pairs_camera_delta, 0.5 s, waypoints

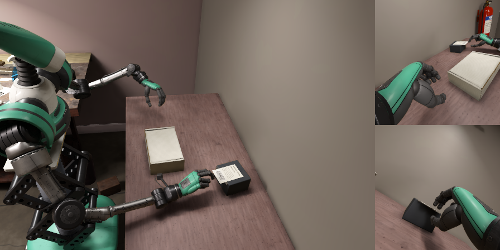R 89 232 1112, 81 16 57, 46 -77 -44, 25, tips 15 27 124, 23 67 125, 6 66 125, -10 40 66, -22 39 59. L -173 -111 1391, 9 98 18, -96 4 29, 40, tips 15 -19 124, 21 -74 126, 4 -74 126, -12 -75 121, -28 -77 109. Base. Camera 1805, 6 -78 -63

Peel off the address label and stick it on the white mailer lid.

R: position x=+30 y=-9 z=+12 grip=+1 thumb thumb_x=+0 thumb_y=+1 thumb_z=+1 index index_x=+0 index_y=-1 index_z=+1 middle middle_x=+0 middle_y=+0 middle_z=+1 ring ring_x=+0 ring_y=+0 ring_z=+1 little little_x=+1 little_y=+0 little_z=+1 | L: position x=+0 y=+0 z=+0 grip=+1 thumb thumb_x=+0 thumb_y=+0 thumb_z=+0 index index_x=+0 index_y=+0 index_z=+0 middle middle_x=+0 middle_y=+0 middle_z=+0 ring ring_x=+0 ring_y=+0 ring_z=+0 little little_x=+0 little_y=+0 little_z=+0
